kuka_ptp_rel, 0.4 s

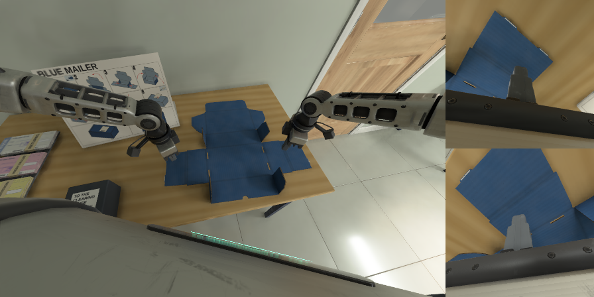R joints 85 31 -115 81 93 -60 -36, 485 -158 54, -2 6 -100, -100 8 2, 0. L joints 90 59 -123 118 72 -61 19, 345 253 63, 1 -1 -100, 71 71 0, 0. Torso joints 454. Base. Head 12 56. Camera 109 15 535, 55 12 -83, 21 -98 0

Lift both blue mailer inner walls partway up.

R: PTP_REL {A1 0.04, A2 4.43, A3 -2.92, A4 -7.12, A5 -1.36, A6 0.13, A7 -9.69}
L: PTP_REL {A1 -6.62, A2 4.26, A3 -0.97, A4 -0.40, A5 -8.21, A6 -0.99, A7 -0.30}
SET_torso({t1 -1.7})
